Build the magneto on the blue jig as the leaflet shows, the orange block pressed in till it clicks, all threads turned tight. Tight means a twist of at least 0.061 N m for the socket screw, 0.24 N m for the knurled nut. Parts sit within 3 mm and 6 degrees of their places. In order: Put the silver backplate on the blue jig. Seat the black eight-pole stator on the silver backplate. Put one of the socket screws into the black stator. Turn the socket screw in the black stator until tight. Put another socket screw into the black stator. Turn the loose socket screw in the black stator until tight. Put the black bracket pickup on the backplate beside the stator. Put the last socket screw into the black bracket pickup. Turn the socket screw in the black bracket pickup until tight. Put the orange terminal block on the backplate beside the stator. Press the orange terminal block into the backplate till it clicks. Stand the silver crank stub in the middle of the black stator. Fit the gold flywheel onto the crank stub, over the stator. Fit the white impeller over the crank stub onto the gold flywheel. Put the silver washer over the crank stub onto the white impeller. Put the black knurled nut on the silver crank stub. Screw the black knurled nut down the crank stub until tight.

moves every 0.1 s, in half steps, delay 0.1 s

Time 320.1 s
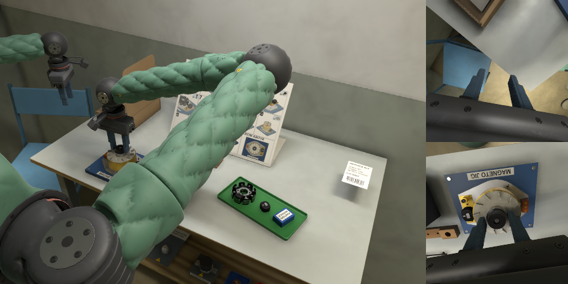C536 R427689489500600500406500534041e533590437 L369673541500600500502500400044e256619484

R500498497500500500500
hold
hold
hold
R502496496500500500460
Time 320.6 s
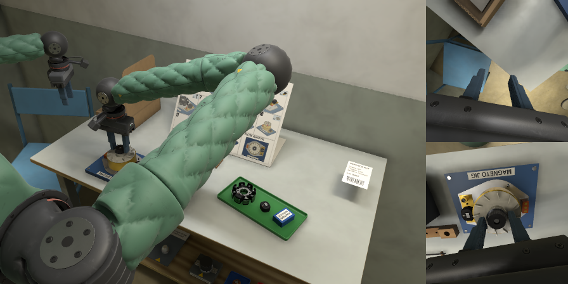C536 R426689489500600500406500534041e533590437 L369673541500600500502500400044e256619484

hold
R500498497
hold
R500498497500520500500
R500498497500562500500
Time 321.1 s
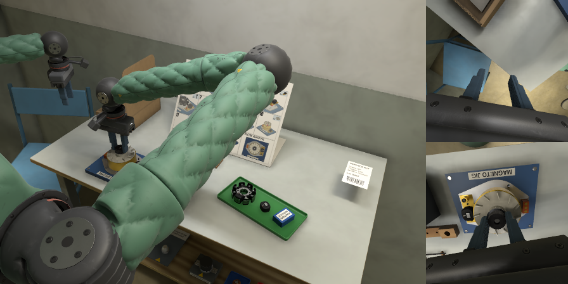C536 R427689489500600499408500539031e533589437 L369673541500600500501500400044e256619484

R500498497500596500500e488490505
R501498499501608499500
R501498499501610499500
R501496499500612500500
R503496497500590500500e488490505
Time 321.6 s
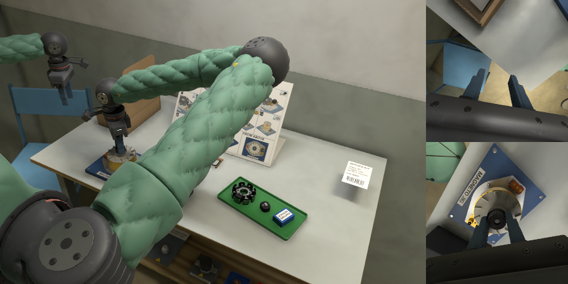C536 R426689489500600500485500599032e531585437 L369673541500600500502500400044e256619484

R503496497500548500500
R500496497500516500500
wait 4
R499496496
hold
hold
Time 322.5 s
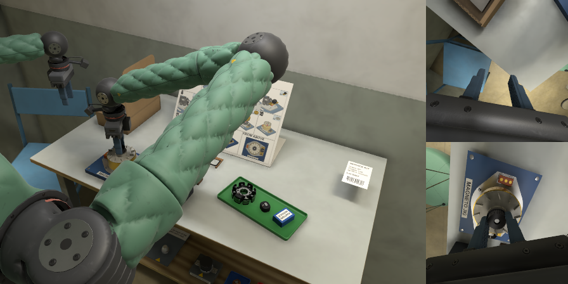C536 R427689489500600500497500600031e530583437 L369673542500600500501500400044e256619484

R499496496500490500500
R499496496500476500500
R499496496500468500500
R499496496501468501500
R500496497501468501500
R500496497499470501500
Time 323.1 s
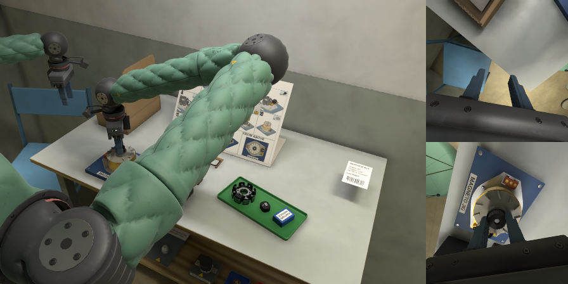C536 R426689489500600501475500597031e531584437 L369673541500600500501500400044e256619484

R500496497499482501500
hold
hold
R500496497500500500540
R500496497500500500540
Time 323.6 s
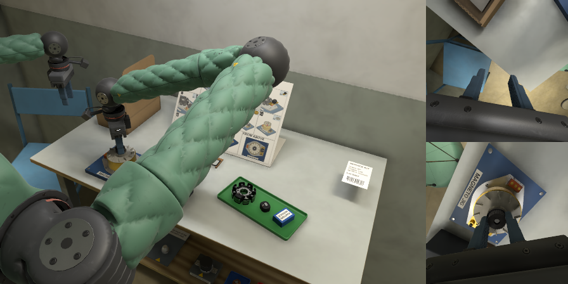C536 R426689489500600500465500594031e531585437 L369673541500600500502500400044e256619484

R500496497500500500540
R500496497501500501540
R500498497501500501540
R503498497500500500539
hold
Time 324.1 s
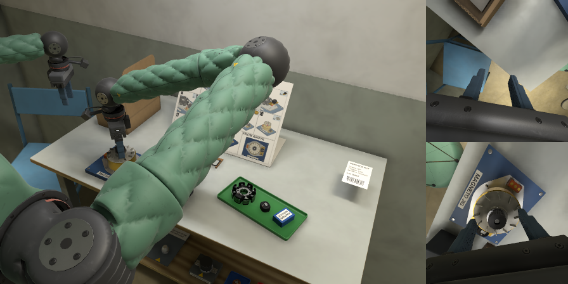C536 R426689489500600500465500594108e531585437 L369673541500600500502500400044e256619484

R500496497
R500494497
R500484497
R501470499
R504444499
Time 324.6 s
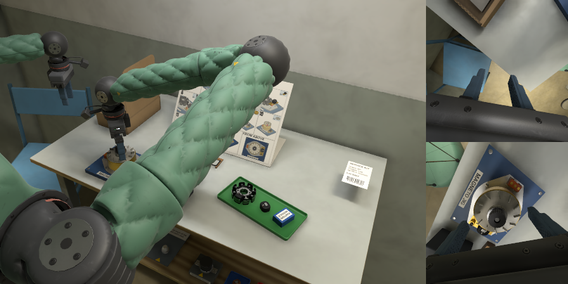C536 R426686489500600500465500594110e532584436 L369673542500600500502500400044e256619484

R508418500e506464483
R518400502e511458476
R525398504e515462472
R528410507e515472475
R522428507e506478483
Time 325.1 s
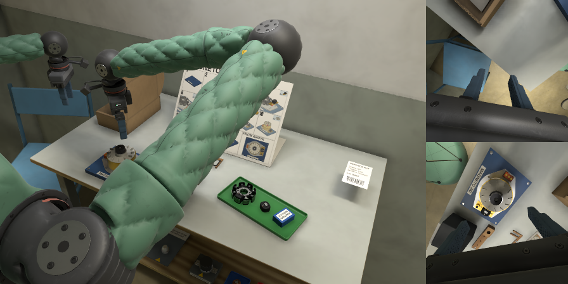C536 R432661491500600500465500594110e536572428 L369673541500600500502500400044e256619484

R515450505
R510468502
hold
hold
hold
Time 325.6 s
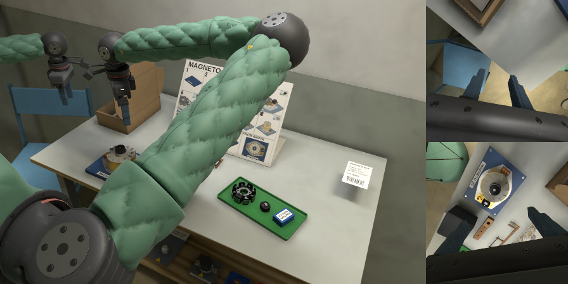C536 R433656492500600500465500594110e537569426 L369673542500600500502500400044e256619484

R500496497
hold
hold
hold
hold
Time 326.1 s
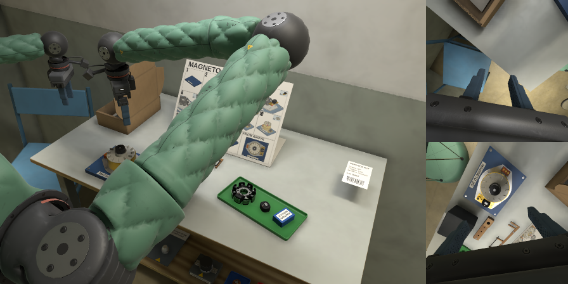C536 R433655492500600500465500594110e537569426 L369673541500600500501500400044e256619484

hold
hold
hold
hold
hold
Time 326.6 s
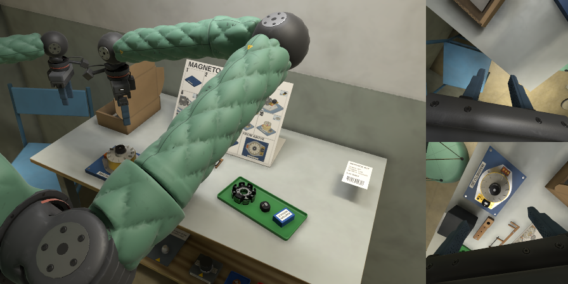C536 R433655492500600500465500594110e537569426 L369673541500600500501500400044e256619484

done
